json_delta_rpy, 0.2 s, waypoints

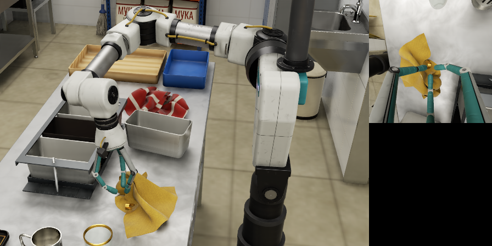R 409 66 77, -15 2 -99, 86 -49 -14, 22, tips 0 -17 198, 16 9 197, -15 8 198. Base. Camera 148 1100 926, 8 -85 -51, -99 -11 3

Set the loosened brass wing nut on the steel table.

{"arm": {"position": {"x": -2.3, "y": -4.7, "z": -20.3}, "rotation": {"roll": 2.2, "pitch": 4.6, "yaw": 12.3}, "grip": 0.18, "thumb": {"thumb_x": 0.0, "thumb_y": -5.4, "thumb_z": 1.7}, "index": {"index_x": 4.2, "index_y": 2.2, "index_z": 2.6}, "middle": {"middle_x": -4.0, "middle_y": 3.0, "middle_z": 1.7}}}
